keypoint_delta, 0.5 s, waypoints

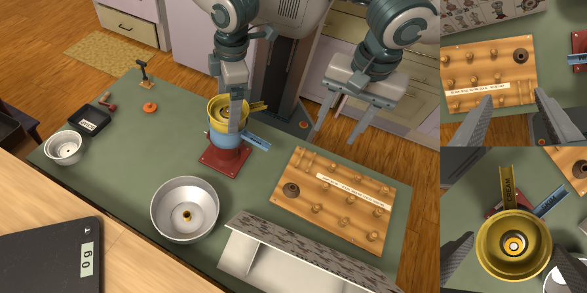R 26 510 479, 0 100 1, 19 1 -98, 118. L 260 470 380, 0 100 0, -87 0 49, 63. Base. Camera 716, 1 82 58, 100 -2 0

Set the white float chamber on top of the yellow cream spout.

R428476501498499500501500500 L500500500 B500500500
